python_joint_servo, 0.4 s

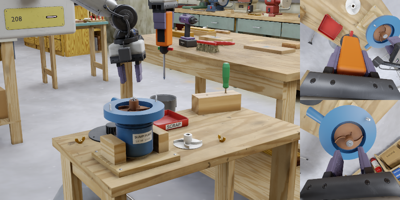R joints 107 -10 -126 76 117 -53 -67, 525 132 253, 7 8 -99, 64 76 11, 36. L joints 92 63 -81 119 96 -99 85, 443 301 388, 1 0 -100, 48 -88 0, 42. Torso joints 396. Base. Camera 1582 -454 526, -82 50 -27, 53 85 -2
right.servo_j([1.862, -0.172, -2.206, 1.319, 2.039, -0.923, -1.166])
right.gripper.move(0.036)
left.servo_j([1.614, 1.093, -1.419, 2.074, 1.675, -1.724, 1.490])
left.gripper.move(0.042)
torso.move(0.396)
base.move(0.000, 0.000, 0.000)

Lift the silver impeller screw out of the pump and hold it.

right.servo_j([1.736, -0.201, -2.126, 1.169, 1.985, -1.114, -1.216])
left.servo_j([1.559, 1.361, -1.423, 2.156, 1.633, -1.682, 1.108])
left.gripper.move(0.032)
